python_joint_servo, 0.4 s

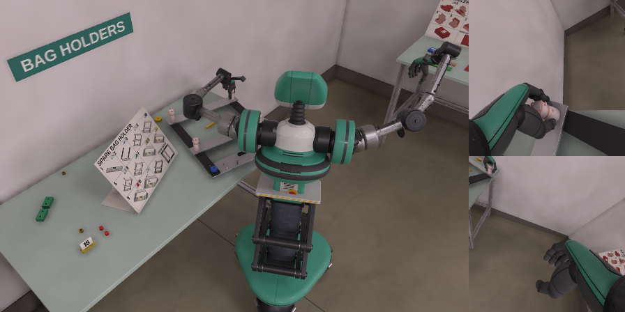R joints 127 67 -51 56 90 -115 -36, 475 -522 356, 0 1 -100, 83 56 1, 45, tips 15 17 124, 21 76 125, 4 76 125, -13 77 122, -28 79 109. L joints 127 75 -111 95 81 -54 24, 612 404 63, -1 1 -100, -100 0 1, 23, tips 16 -28 124, 23 -66 125, 6 -66 125, -9 -41 58, -21 -40 52. Torso joints 134. Base. Camera -1289 -26 1361, 72 16 -67, 20 -98 -2
right.servo_j([2.221, 1.163, -0.887, 0.971, 1.578, -2.015, -0.633])
right.gripper.move(0.045)
right.move_thumb(0.015, 0.017, 0.124)
right.move_index(0.021, 0.076, 0.125)
right.move_middle(0.004, 0.076, 0.125)
right.move_ring(-0.013, 0.077, 0.122)
right.move_little(-0.028, 0.079, 0.109)
left.servo_j([2.210, 1.301, -1.939, 1.650, 1.413, -0.950, 0.415])
left.gripper.move(0.023)
left.move_thumb(0.016, -0.028, 0.124)
left.move_index(0.023, -0.066, 0.125)
left.move_middle(0.006, -0.066, 0.125)
left.move_ring(-0.009, -0.041, 0.058)
left.move_little(-0.021, -0.040, 0.052)
torso.move(0.134)
base.move(0.000, 0.000, 0.000)

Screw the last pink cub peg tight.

right.servo_j([2.241, 1.154, -0.886, 0.962, 1.568, -2.026, -0.633])
left.servo_j([2.131, 1.194, -1.881, 1.280, 2.137, -1.077, -0.813])
left.gripper.move(0.008)
left.move_thumb(0.016, -0.047, 0.118)
left.move_index(0.022, -0.057, 0.122)
left.move_middle(0.006, -0.058, 0.122)
left.move_ring(-0.010, -0.043, 0.056)
left.move_little(-0.021, -0.042, 0.051)
torso.move(0.131)
